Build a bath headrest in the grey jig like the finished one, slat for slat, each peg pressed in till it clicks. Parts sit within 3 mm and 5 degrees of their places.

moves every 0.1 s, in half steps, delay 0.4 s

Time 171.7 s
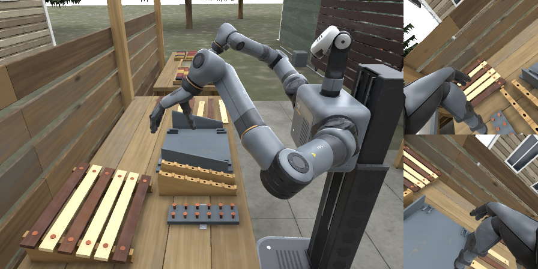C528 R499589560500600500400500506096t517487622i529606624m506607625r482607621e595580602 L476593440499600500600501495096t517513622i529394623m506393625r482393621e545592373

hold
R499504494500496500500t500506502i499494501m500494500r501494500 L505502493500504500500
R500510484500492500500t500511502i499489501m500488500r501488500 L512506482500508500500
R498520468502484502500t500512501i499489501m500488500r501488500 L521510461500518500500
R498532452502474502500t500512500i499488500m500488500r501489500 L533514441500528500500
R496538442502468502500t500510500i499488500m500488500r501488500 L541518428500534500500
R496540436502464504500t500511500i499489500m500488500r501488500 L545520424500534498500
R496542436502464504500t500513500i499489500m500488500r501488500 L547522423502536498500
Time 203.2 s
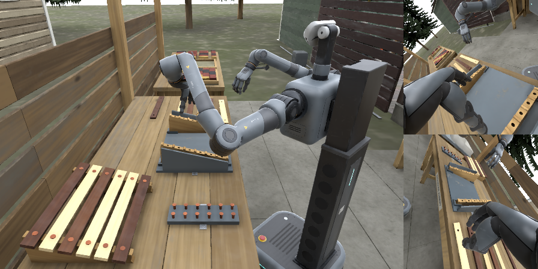C528 R555632640488599509429497430027t517525624i526569624m506568625r485568621e659615641 L479611527500600499467499406096t517513622i529394623m506393625r482393621e516613451

R490504501 L492506499 B519500550
B515500538
B507500518
R510496501 L508494501
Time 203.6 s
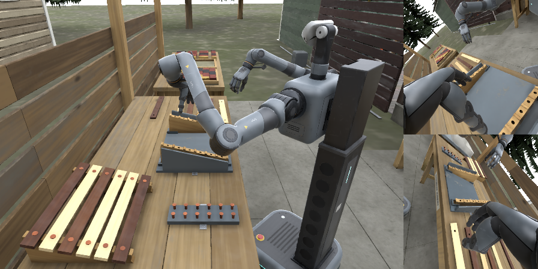C528 R546632638486599508433497426027t517525624i526569624m506568625r485568621e645615646 L477610521499600500473500404096t517513622i529394623m506393625r482393621e519613446

hold
hold
hold
hold
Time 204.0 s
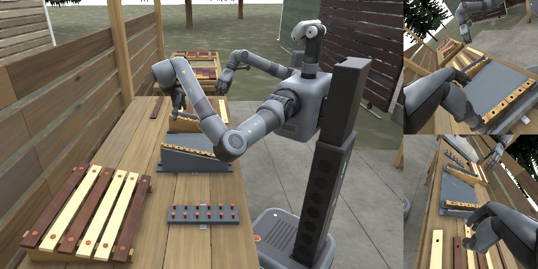C528 R529632633486599507441498419027t517525624i526569624m506568625r485568621e632614650 L473611509500600500483500402096t517513622i529394623m506393625r482393621e522613441

hold
hold
hold
R500500500
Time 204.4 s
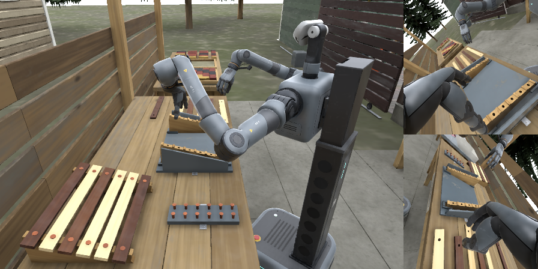C528 R531632634486599507440497420027t517525624i526569624m506568625r485568621e634615650 L473611511500600500482500402096t517513622i529394623m506393625r482393621e521613441

R498500500t500498500i500502500m500502500r500502500
R497504508500504500500t500493500i501507500m500508500r499508500 L501500494500496500500
R492512517498512498500t500489500i501511501m500511500r499511500 L504500485500488500500
R484522532496522497500i501509501r499509500 L509500473500480500500
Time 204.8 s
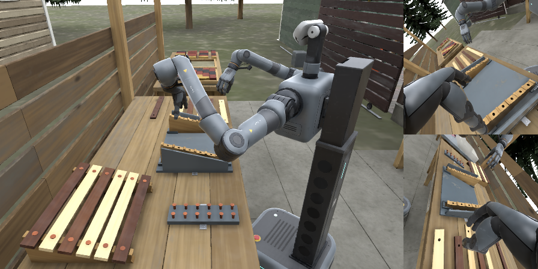C528 R531632634486599507440497420027t517525624i526569624m506568625r485568621e634615650 L473611511500600500482500402096t517513622i529394623m506393625r482393621e521613441

R476528547493530495500i500505500 L511500462500472500500
R471532554491534495500 L512500456500466500500e539520473
R471536556491534495500 L512500454500464500500e544510468
R471536558494536497500 L514498454500464500500e545516472
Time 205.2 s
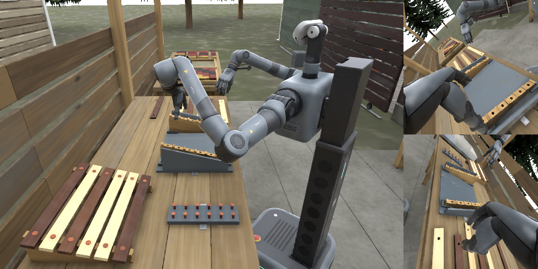C528 R530634636487599507435497424044t517517624i526577625m506577625r485577621e633615650 L474611508500600500488500401096t517513622i529394623m506393625r482393621e524616440

R471536556494536497500 L514498454500464500500e538520481
R473534556493536495500 L512500456498466500500e538514481
R472536560493536495500 L510500456498466500500e543504476
R471534558494536497500 L512500454500466500500e542506480
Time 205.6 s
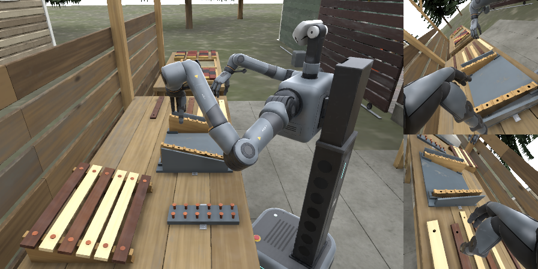C528 R524641648493600503418496443050t517514624i527580625m506580625r484580621e630617649 L476611499500600500514500401096t517513622i529394623m506393625r482393621e533620434

R471534556494536497500 L514500452500464500500e542516484
R469536556493536495500 L514500452500464500500
R471536554493534495500 L512500454500466498500e540506485
R474542550496532497500 L510500456500466498500e548494480
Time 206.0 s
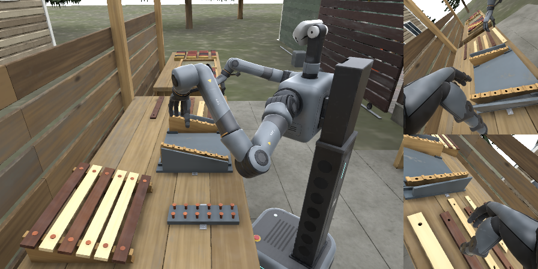C528 R518649661497600498406497467050t517514624i527580625m506580625r484580621e625618648 L479611489500600500539500408096t517513622i529394623m506393625r482393621e542623429

R479548543496528499500 L512500456500464500500e546498484
R487546526498516498500 L514500454498464500500e539506491
R495542509 L514500454498466500500e543500488
R498524502 L512500454500466500500e549492486
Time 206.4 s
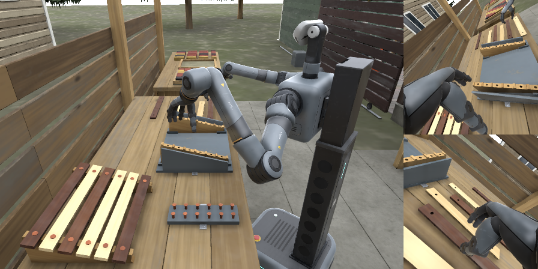C528 R512658673500600493400500493050t517514624i527580625m506580625r484580621e617619645 L482611478500600501563500422096t517513622i529394623m506393625r482393621e552625426

R502508500 L512500454500464500500e545492488
L514498454500464500500e539498493
R500500500 L514500454500466500500e532504498
L512500456500466500500
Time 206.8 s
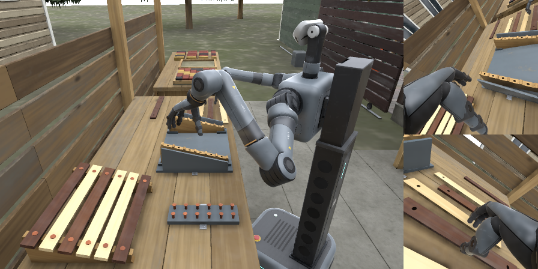C528 R510667677501600491400501503050t517514624i527580625m506580625r484580621e614621644 L485611468500600500581500442096t517513622i529394623m506393625r482393621e562625423

L511500458500468500500
L508500467498476498500
L505500479498484500500
L503500490500492500500
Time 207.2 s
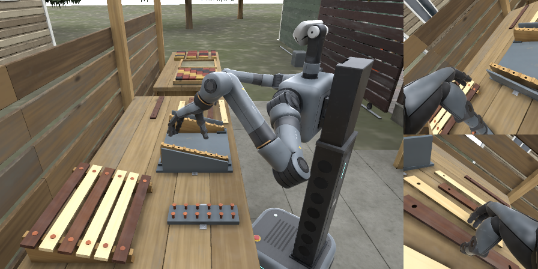C528 R510667677500600491400501503050t517514624i527580625m506580625r484580621e614621644 L487611458500600501594501465096t517513622i529394623m506393625r482393621e569625422

hold
hold
hold
hold
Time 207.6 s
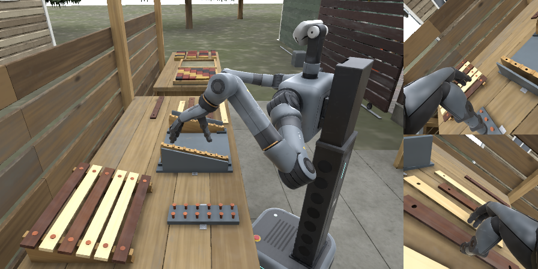C528 R510667677500600491400501503050t517514624i527580625m506580625r484580621e614621644 L489611452499600500598501481096t517513622i529394623m506393625r482393621e572626422

hold
R502500502
hold
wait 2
R500508500
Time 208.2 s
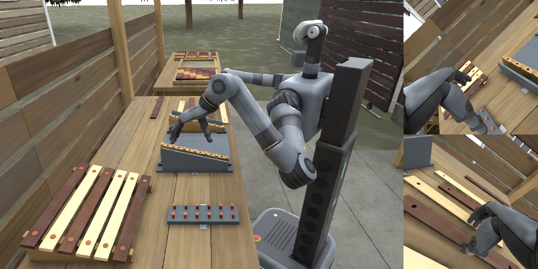C528 R510667677500600491400501503050t517514624i527580625m506580625r484580621e614621644 L489611452500600500598500482096t517513622i529394623m506393625r482393621e572626422

R500518500500502500500
R500530500
R500536500t500504500i500497500m500497500r500497500
R502532500t500505500i500498500m500499500r500496500
R500522500t501512498i500495499m500497499
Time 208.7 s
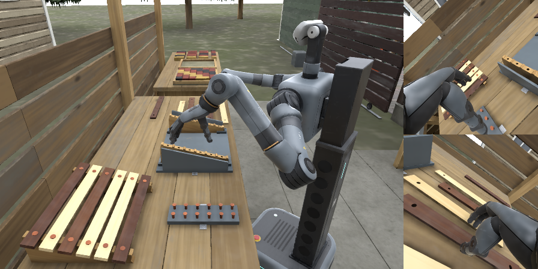C528 R510669677500600491400501504050t517514624i527580625m506580625r484580621e614622643 L489611452500600500598500482096t517513622i529394623m506393625r482393621e572626422

R500510500t500501500i500499500m500499500
R500504500t500506499i500496500m500497500r500495500
R500504500t500496500i500499500m500498500r500499500
Rt500497500i500499500m500498500
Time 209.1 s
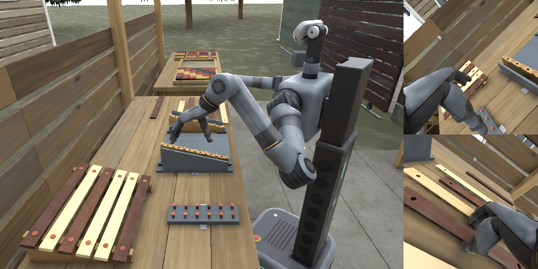C528 R510676677500600491400501504042t517519624i526577625m506578625r485577621e614624642 L489611452500600500598500482096t517513622i529394623m506393625r482393621e572626422

Rt500498500i500498500m500497500r500500499
R502504500t500499500i500496500m500495500r500499500
Ri500495500r500500501
Ri500495500m500495500r500501500
Ri500501500
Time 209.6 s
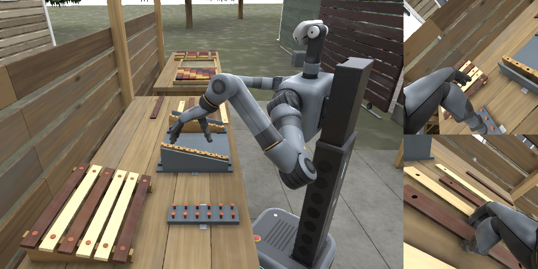C528 R510676677500600492400500504040t517519623i526575625m506575624r485575621e614625642 L489611452500600501598500482096t517513622i529394623m506393625r482393621e572626422

Ri500501500m500495500
R502504502t500505500i500497500m500500499
Rt501514498i499492498m500498499r500499500
Rt502522495i499488497m500496498r500498500
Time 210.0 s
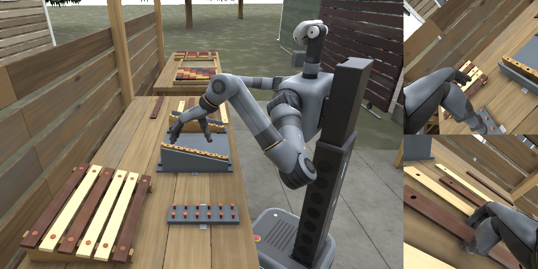C528 R510676677500600492400500504036t517518623i526571625m506571624r485575621e614625642 L489611452500600501598500482096t517513622i529394623m506393625r482393621e572626422

R502502502t502522495i499488497m500494499
Ri499487497m500493499r500498500
Rr500498500
Rr500498500
Rr500498500
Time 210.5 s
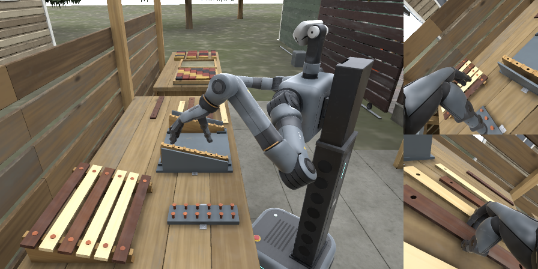C528 R510676677500600492400500504033t517521623i526570624m506571624r485574621e614625642 L489611451500600501598500482096t517513622i529394623m506393625r482393621e572626422

hold
R502500502
R502486502
R500466500
R498432496
R499406490
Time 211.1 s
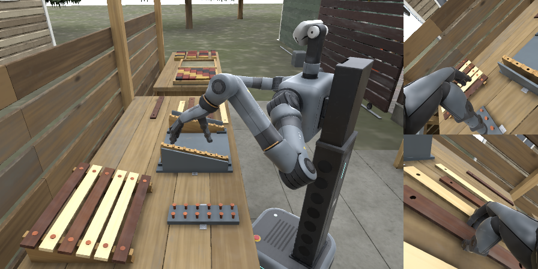C528 R510676677500600492400500504033t516521623i526570625m506571624r485572621e614625642 L489611452500600501598500482096t517513622i529394623m506393625r482393621e572626422

R501398480e514460518
R503406463
R508438434
R508468410500498500500
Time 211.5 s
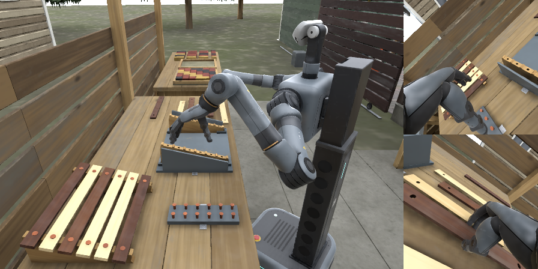C528 R510663677500600492400501504033t516521623i526570625m506570625r485572621e615621644 L489611452500600500598500482096t517513622i529394623m506393625r482393621e572626422

R509488398
R510496394498498500500
R512500392
R512498394
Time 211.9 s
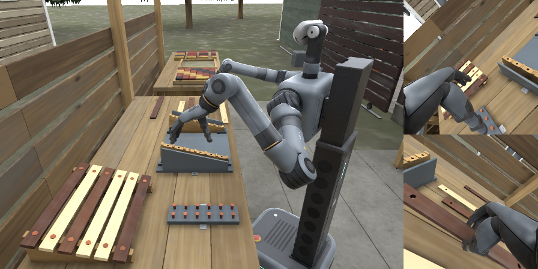C528 R511649663500600492400500504033t516521623i526570625m506570625r485572621e621617647 L489611452500600500598500482096t517513622i529394623m506393625r482393621e572626422

R510498394500500502500
R510498392
R510498392498498500500
R510498392
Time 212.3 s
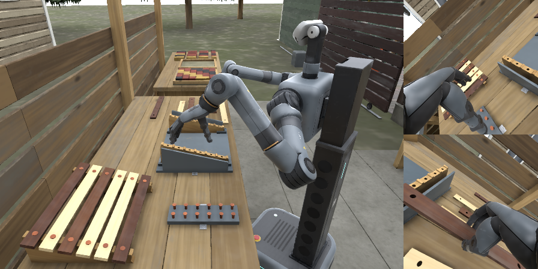C528 R513648640500600492400500503033t516521623i526570625m506570625r485572621e626621647 L489611452500600500598500482096t517513622i529394623m506393625r482393621e572626422

R510498392
R510498392500498502500t503521495r500498500
R510498394
R510498394
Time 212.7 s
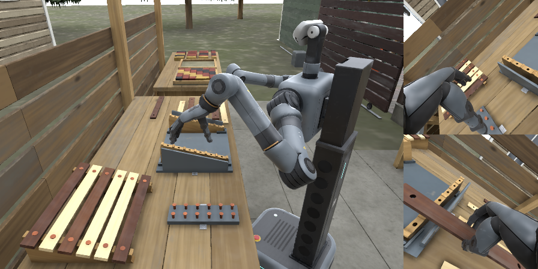C528 R515648616498600492400499503033t516521623i526570625m506570625r485572621e624625646 L489611452500600500598500482096t517513622i529394623m506393625r482393621e572626422

R510496394
R510496392
R510498392498498500500e448506470
R512498392e445504467
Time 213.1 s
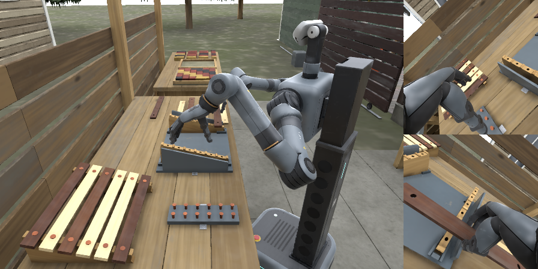C528 R517647593497600492400498502033t517521623i526570625m506570625r485571621e617628642 L489611452500600500598500482096t517513622i529394623m506393625r482393621e572626422

R513498396500498502500
R511498398
R507496416
R506500439
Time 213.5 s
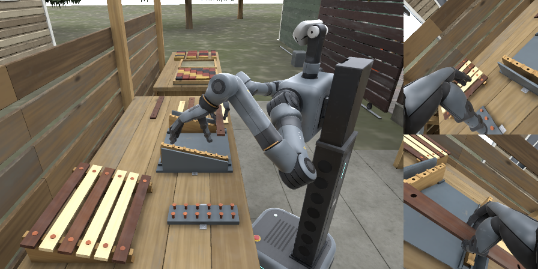C528 R520647569497600491400497502033t517521623i526570625m506570625r485571621e606630635 L489611452500600500598500482096t517513622i529394623m506393625r482393621e572626422

R504514465
R502530484
R501538496
R502536500
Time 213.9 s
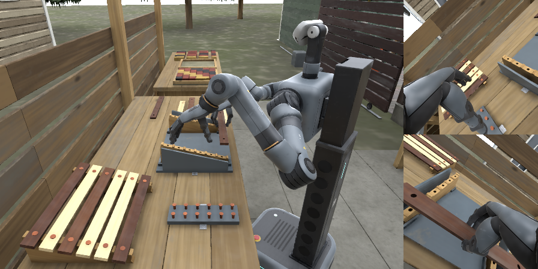C528 R521647550496600492400496501033t517521623i526570625m506570625r485571621e595631627 L489611451500600500598500482096t517513622i529394623m506393625r482393621e572626422

R500522500
hold
hold
hold
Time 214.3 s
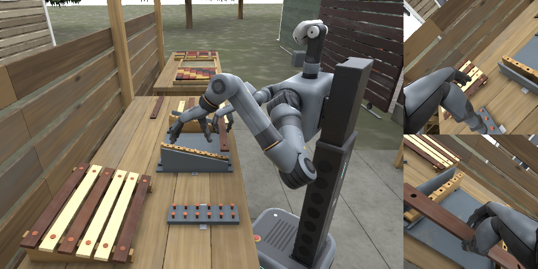C528 R521654548496600492400496501033t517521623i526570625m506570625r485571621e596634626 L489611452500600500598500482096t517513622i529394623m506393625r482393621e572626422

Rr500497499
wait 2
R498512500504500501500
R494524501508500503500
R492528501
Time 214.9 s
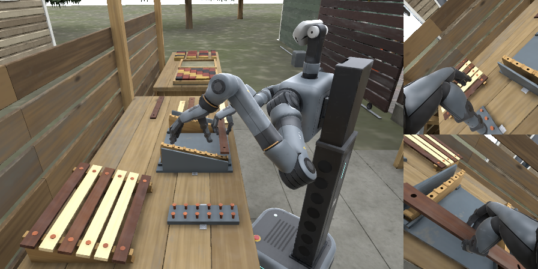C528 R521655548496600492400496501033t517521623i526570625m506570625r485571621e596634626 L489611452500600501598500482096t517513622i529394623m506393625r482393621e572626422

R492524501
R496520501
R498512498e500498500
R496506501
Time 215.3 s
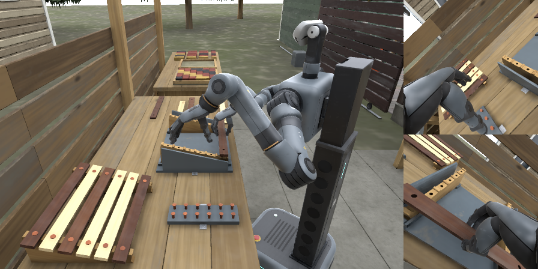C528 R520658548495600495400495501033t517521623i526570625m506570625r485570620e596635625 L489611452500600500598500482096t517513622i529394623m506393625r482393621e572626422

R494500501
hold
R498498500
hold
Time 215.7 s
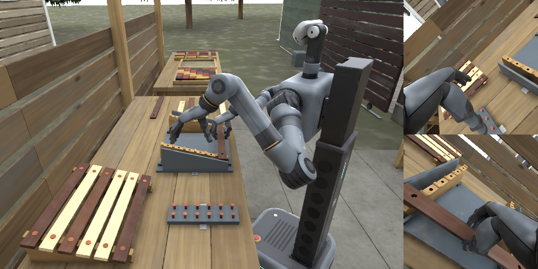C528 R519662548495600496400495501033t517521623i526570625m506570625r485570620e596635625 L489611452500600500598500482096t517513622i529394623m506393625r482393621e572625422

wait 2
Rt501511498i500494499m500497499r500499500
Rt500501500i500500501m500499500r500500501
Rt500499500i500501500m500501500r500501500
Rt500499500i500501500m500502500r500502500
R500500500t500499500i500502500m500503500r500503499
Rt500498500i500503500m500503500r500503500
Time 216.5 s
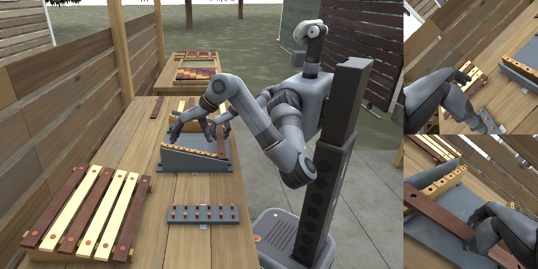C528 R519662548495600496400495501034t517520623i526570625m506570625r485571621e596635625 L489611452500600501598500482096t517513622i529394623m506393625r482393621e572625422

Rt500497500i500503500m500503500r500503500
Rt500498500i500504500m500503500
Rt500501500r500502500
Rt500501500
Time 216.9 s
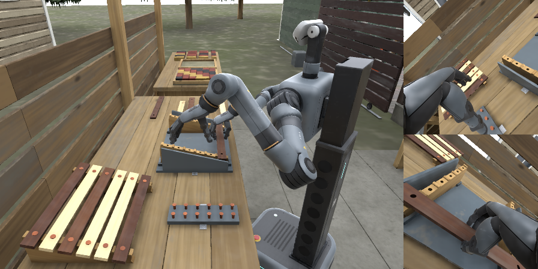C528 R519662548495600496400495501039t517517624i526572625m506573625r485573620e596635625 L489611452500600500598500482096t517513622i529394623m506393625r482393621e572625422

hold
hold
R500484502r500501500 L510500487
R499468506t500498500i500502500m500503500r500503500 L520500467
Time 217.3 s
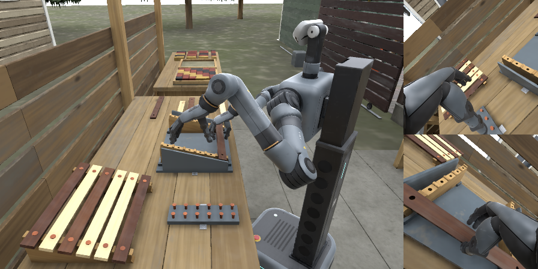C528 R519662548495600496400495501043t517517624i526576625m506576625r485576621e596635625 L489611452500600500598500482096t517513622i529394623m506393625r482393621e572625422

R493454527t500497500i500504500m500504500r500504500 L537498441
R489450552 L548498421
R484458577500502498500 L555500412
R478470594 L554500416
R475478602 L540500436
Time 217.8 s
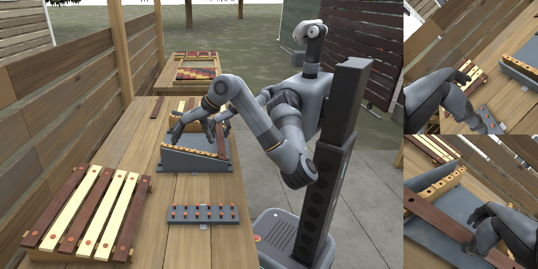C528 R518658549495600496400495501045t517516624i526577625m506578625r485578621e596633626 L492611447500600500598500481096t517513622i529394623m506393625r482393621e576628423

R475482604498500500500e539478539 L525500458
R477486604498502498500 L510500481
R475488606
R475492602
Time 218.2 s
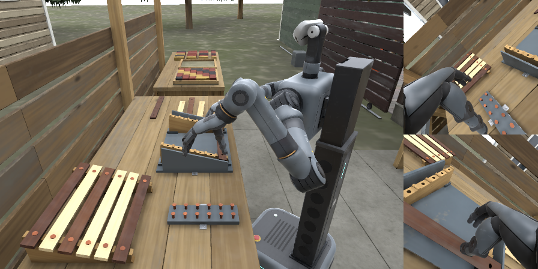C528 R514649567496600495400496502050t517514624i527580625m506580625r484580621e602628634 L503611428499600501598501482096t517513622i529394623m506393625r482393621e583632425

R475496602500502498500
R475498602498502498500 L502500500
R475500604498502498500
R475504604500504498500
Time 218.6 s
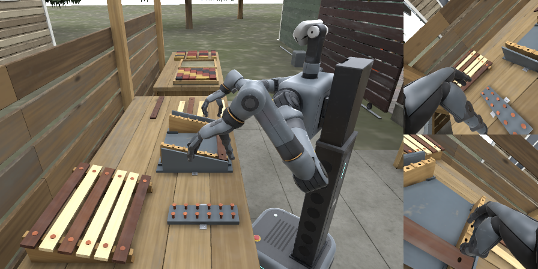C528 R509646590497600494400497502050t517514624i527580625m506580625r484580621e610624640 L505611425500600501598500482096t517513622i529394623m506393625r482393621e584632425

R475508600
R475512602500502500500
R477518602498502500500
R477524600
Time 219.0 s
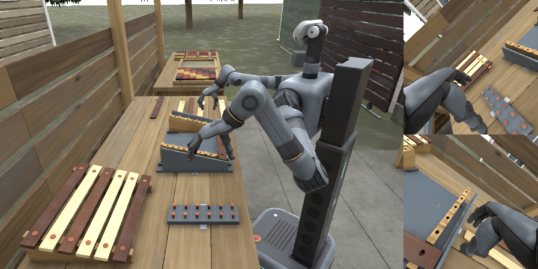C528 R504646612499600493400499504050t517514624i527580625m506580625r484580621e613621643 L505611425500600500598500482096t517513622i529394623m506393625r482393621e584632425

R477530600500502500500
R478534596
R478538592
R480546581
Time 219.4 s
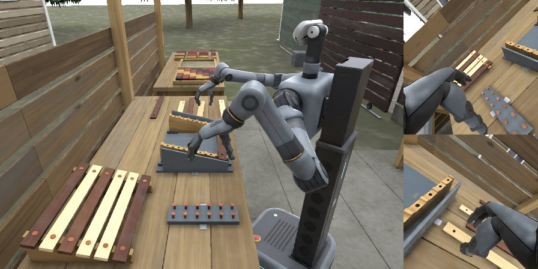C528 R499649635499600491400500505050t517514624i527580625m506580625r484580621e611620643 L505611425500600500598500482096t517513622i529394623m506393625r482393621e584632425

R484554567502502500500
R491550539
R496538513
R500522502
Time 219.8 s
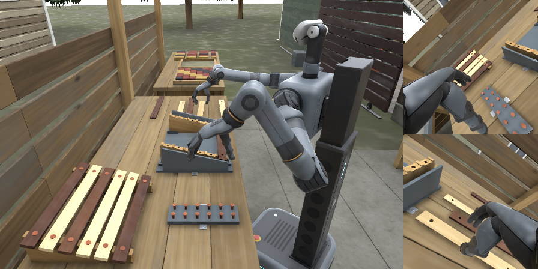C528 R494657655500600491400500505050t517514624i527580625m506580625r484580621e605619640 L505611425500600500598500482096t517513622i529394623m506393625r482393621e584632425

hold
hold
hold
hold
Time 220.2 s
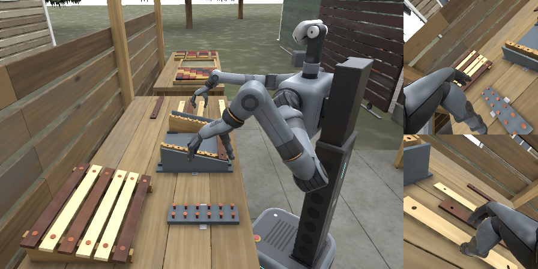C528 R492667662500600492400501506050t517514624i527580625m506580625r484580621e601620637 L505611425500600500598500482096t517513622i529394623m506393625r482393621e584632425

R500508500
R500518500e500500500
R500530500
R500536500t500504500i500497500m500497500r500497500
R502534498i500498500m500499500r500496500
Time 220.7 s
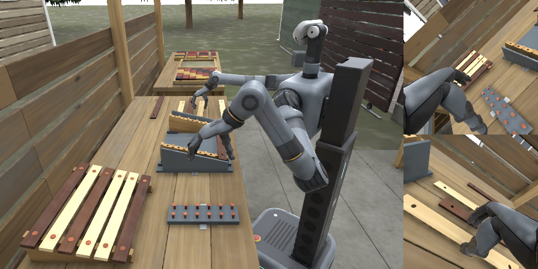C528 R492668663500600492400500506050t517514624i527580625m506580625r484580621e601620637 L505611425500600500598500482096t517513622i529394623m506393625r482393621e584632425

R500520500t501511499i500494499m500497499
R500508500t500501500i500498500m500499500
R500506500t500507499i500495499m500497499r500495500
Rt499497500i500501500m500498500r500499500
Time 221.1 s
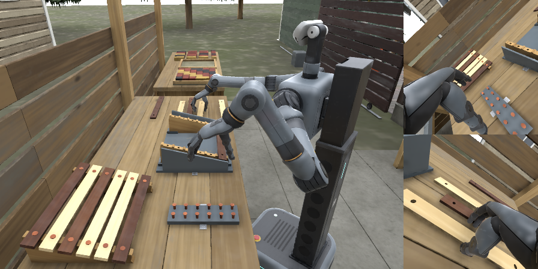C528 R493675662500600492400501506047t517515624i526579625m506579625r485579621e601622636 L505611425500600500598500482096t517513622i529394623m506393625r482393621e584632425

Ri500501500m500498500
Rt500497501i500501501m500498501r500498500
Rm500496501r500496500
R502504502498500498500r500496500
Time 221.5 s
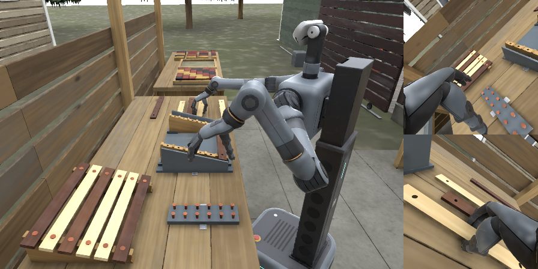C528 R492676662500600492400500506038t517521623i526574624m506577624r485574621e600623636 L506611424500600500598500482096t517513622i529394623m506393625r482393621e584632425

Ri500500499m500495500r500495500
R504506501m500495500r500496500 L498498502
Rm500495500r500501500
Rm500495500r500501500
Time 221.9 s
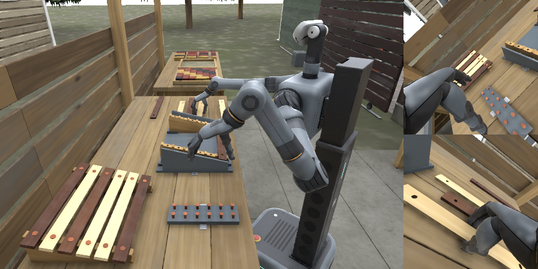C528 R492676662499600492400500506041t517518624i526575625m506575625r485572621e600622635 L506611424500600501598500482096t517513622i529394623m506393625r482393621e584632425

Rm500495500
Rt500505499i500499500m500499500
Rt501514497i500495499m500498499r500499500
Rt502522495i499490499m500496499r500498500
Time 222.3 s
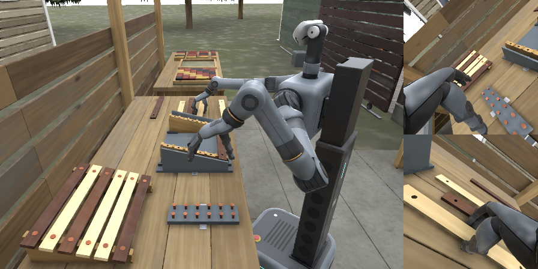C528 R492676662499600492400500506039t517518624i526576624m506570624r485571621e600622636 L505611425500600500598500482096t517513622i529394623m506393625r482393621e584632425

Rt502523494i499490498m500494498r500497499
R500504500i499491499m500491498r500496499 L500500500
Rt501521495
hold
hold
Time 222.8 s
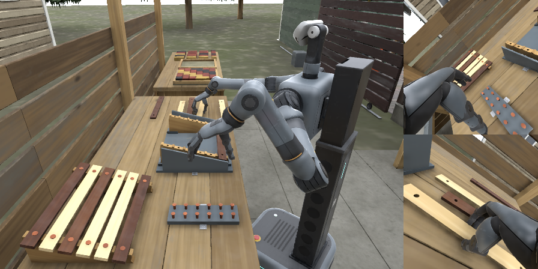C528 R493676662500600492400500506033t517522623i526572624m506571624r485571621e600623636 L505611425500600501598500482096t517513622i529394623m506393625r482393621e584632425

hold
R500488500
R502466500
R500430500
R501402496
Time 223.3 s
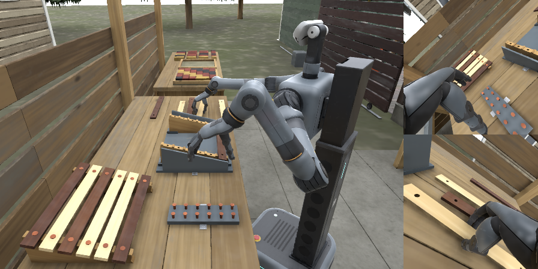C528 R492676662500600491400500506033t517522623i526571624m506570624r485570621e600623636 L505611425500600500598500482096t517513622i529394623m506393625r482393621e584632425

R501390490
R502392482
R507408459e516468518
R511426432500498500500e525478519
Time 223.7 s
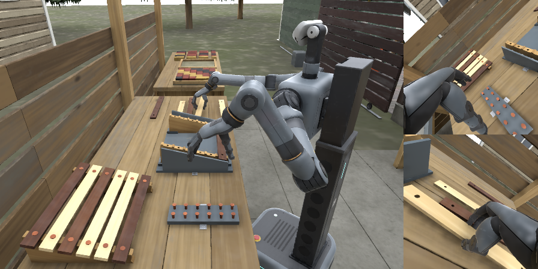C528 R493663662500600491400501506033t517522623i526572624m506571625r485570621e602618638 L505611425500600500598500482096t517513622i529394623m506393625r482393621e584632425

R514458409
R517484397
R518500391500498500500
R516500391498498502500
